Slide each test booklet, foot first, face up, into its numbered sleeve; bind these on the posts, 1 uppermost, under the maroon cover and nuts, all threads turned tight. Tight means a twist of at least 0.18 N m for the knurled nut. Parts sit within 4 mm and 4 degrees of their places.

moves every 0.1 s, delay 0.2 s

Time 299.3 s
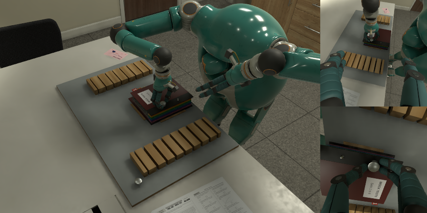C542 R501713494500600501441500419026t500478645i512521646m488520646e454663552 L547655454452571552573500568126t500575645i512426647m488426647e648621410

R500499500500445500500
R500499500500445500500
R500500500500445499500e498492500
R500501500500446499500
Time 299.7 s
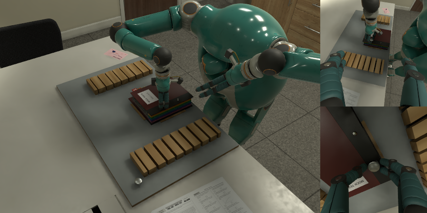C542 R500713494499600500520500402028t500477646i512522646m488522647e454661552 L547655454452571552573500568126t500575645i512426647m488426647e648621410

R499500499499446500500
R500500499499445500500
R500500500500445500500
R500500500500445500500
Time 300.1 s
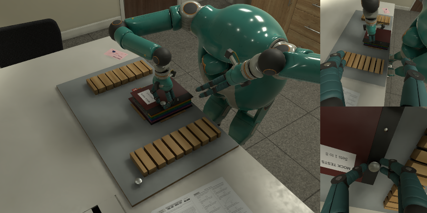C542 R500713493500600500585500448028t500477646i512522646m488522647e453659552 L547655454452571552573500568126t500575645i512426647m488426647e648621410

R500500499500446500500
R500500499500446500500
R500500500499445499500e500492500
R500500500499445499500t500506500i500494501m500495500
